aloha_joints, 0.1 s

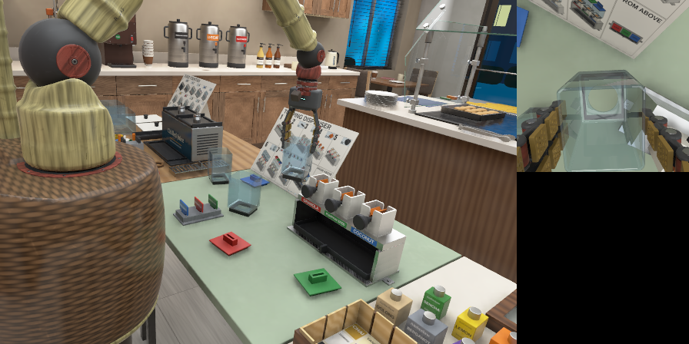R joints 1 41 13 79 0 47 -22, 719 -10 996, -1 0 -100, 35 -94 0, 77. Torso joints 329. Base. Camera -195 -728 1337, 67 65 -36, 72 -69 8
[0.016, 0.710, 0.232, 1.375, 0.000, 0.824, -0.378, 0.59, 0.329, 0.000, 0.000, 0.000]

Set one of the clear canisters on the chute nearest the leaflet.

[0.074, 0.652, 0.203, 1.381, -0.021, 0.934, -0.731, 0.52, 0.329, 0.000, 0.000, 0.000]
